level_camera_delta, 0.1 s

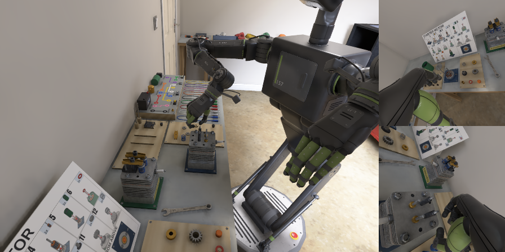R 39 508 746, -13 98 12, -80 -3 -60, 12, tips 17 28 107, 18 67 108, 6 44 74, -10 40 66, -22 39 59. L 259 313 328, 0 100 0, 90 0 43, 96, tips 15 12 123, 21 -106 124, 4 -106 125, -13 -107 122, -28 -104 102. Base. Camera 652, 1 56 83, 100 -2 0

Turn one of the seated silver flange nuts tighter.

R500510499500500500501t500500500i500500500m500500500r500500500l501500500 L500500500 B500500500
